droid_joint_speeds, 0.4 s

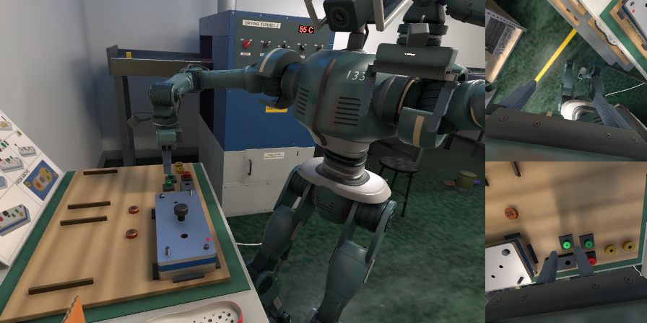R joints 69 71 -73 116 -97 90 -108, 392 -321 91, 0 0 -100, -46 -89 0, 32. L joints 122 56 -69 136 -42 106 -89, 214 192 334, 0 0 -100, 0 -100 0, 110. Torso joints 386. Base. Camera 772 347 444, -66 -63 -40, -71 70 6

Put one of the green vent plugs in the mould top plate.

[-0.06, 0.00, -0.04, 0.00, -0.07, -0.06, 0.00, 0.71, 0.00, 0.00, 0.00, 0.00, 0.00, 0.00, 0.00, 0.00, 0.000, 0.000, 0.000, 0.000]
